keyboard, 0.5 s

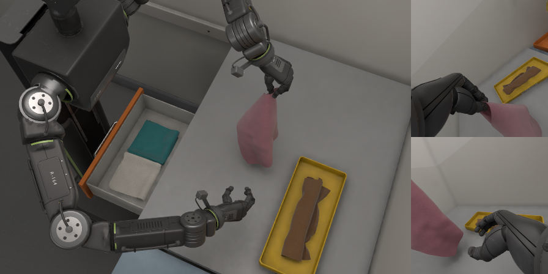R 86 1152 439, 17 53 83, 98 0 -20, 30, tips 13 18 105, 20 60 105, 6 61 105, -8 34 56, -18 33 50. L 171 925 619, 0 100 0, -95 0 33, 0, tips 12 -32 106, 20 -41 105, 5 -42 107, -8 -36 47, -18 -35 43. Base. Camera 2172, -1 88 47, 100 1 0

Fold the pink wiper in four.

R> d3 f2 L> d3 f2 B -20 -3 0.0
